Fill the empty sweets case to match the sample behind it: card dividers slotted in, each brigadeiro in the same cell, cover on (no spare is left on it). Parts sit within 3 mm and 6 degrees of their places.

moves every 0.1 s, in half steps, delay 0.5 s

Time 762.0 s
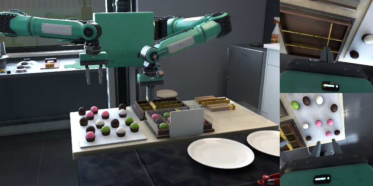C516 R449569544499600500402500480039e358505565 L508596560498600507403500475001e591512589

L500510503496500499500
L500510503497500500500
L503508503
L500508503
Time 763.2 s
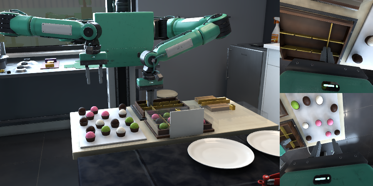C516 R449569544499600500402500480039e358505565 L508601560500600501403500475001e590513589

L501498501500500500523
hold
hold
hold
hold
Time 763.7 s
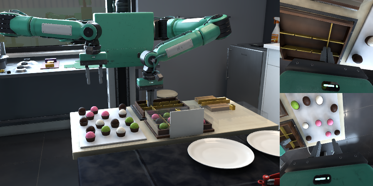C516 R449569544499600500402500480039e358505565 L508601559500600501403500475001e590514589

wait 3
L501494501
L504478504
L514462505
L540458510500508500500
L560464515500518500500
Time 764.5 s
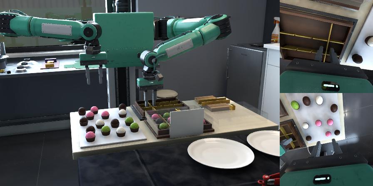C516 R449569544499600500402500480039e358505565 L508601559500600501403500475024e590514589

L564476517500536500500e553484543
L564490514500554500500e551490543
L578496516500560500500e555498552
L594500520500560500500e564502566
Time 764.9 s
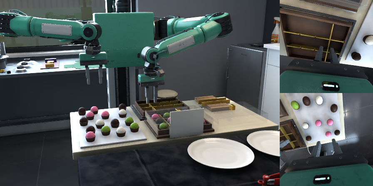C516 R449569544500600501402500480039e358505565 L510596560500600501403500476024e592512590

L600500523499560499500
L601500524499560499500
L602500523501560499500
L602500523501560499500e552506582
